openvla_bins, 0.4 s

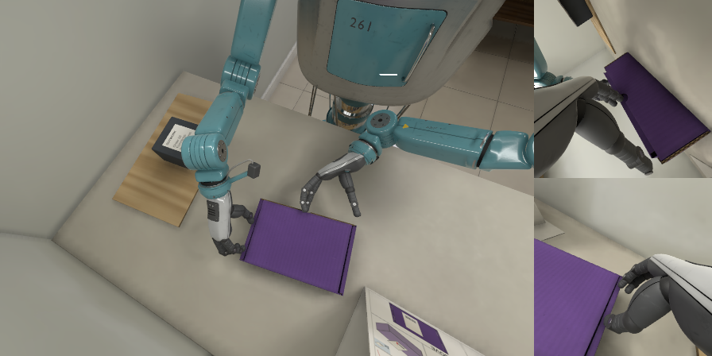R -52 130 567, 46 43 78, -36 89 -27, 50, tips 15 16 124, 22 81 125, 4 82 125. L 150 74 566, -10 99 -12, 98 7 -18, 96, tips 15 13 123, 21 -104 124, 4 -106 125. Base. Camera 657, -10 -37 -93

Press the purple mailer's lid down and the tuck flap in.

128 128 129 125 128 130 151 127 125 128 128 132 128 128 129 128 128 128 128 128 128 128 255 128 128 128 128 127 127 128 128 128 128 128 128
